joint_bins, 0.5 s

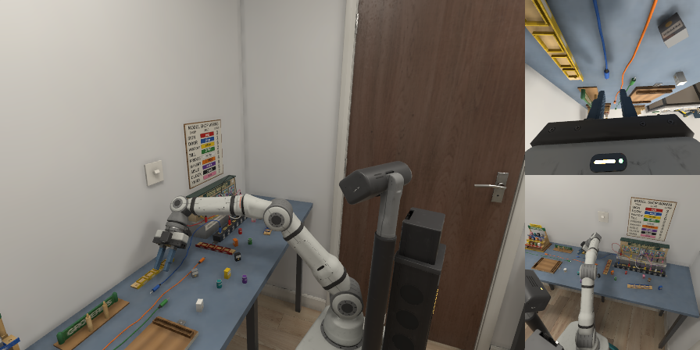R joints -27 34 62 44 83 90, 559 425 73, -27 64 -72, -93 -38 1, 26. Torso joints 148. Base. Camera -205 836 622, 59 -76 -27, -79 -61 -1

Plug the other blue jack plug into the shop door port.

125 126 138 128 114 129 61 128 128 128 128
